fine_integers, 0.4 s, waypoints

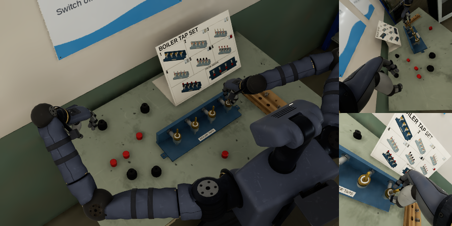R 494 -134 920, 0 0 -100, 99 13 0, 12, tips 15 27 125, 15 64 126, 7 43 68, -10 42 61, -22 40 55. L 480 481 1093, 1 0 -100, -44 90 0, 35, tips 15 -22 124, 24 -72 125, 6 -72 126, -10 -40 66, -21 -39 59. Base. Camera -253 512 2139, 53 -25 -81, -43 -90 0
49450,-13351,91963,20776,23564,19,1218,1533,2670,12472,1513,6430,12573,688,4346,6793,-1006,4155,6055,-2185,4005,5500,48036,48103,109335,-7104,30547,-9,3486,1455,-2186,12434,2360,-7152,12540,633,-7192,12567,-982,-3993,6573,-2142,-3884,5938,0,0,0

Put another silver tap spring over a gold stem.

49436,-13393,92258,20783,23518,56,1310,1544,2604,12470,1477,6747,12530,633,4207,7224,-1001,4166,6423,-2075,3867,5868,48051,48054,109320,-7280,30541,57,3455,1469,-2162,12435,2355,-7192,12540,631,-7195,12564,-994,-3984,6509,-2113,-3899,5851,-2,1,-14
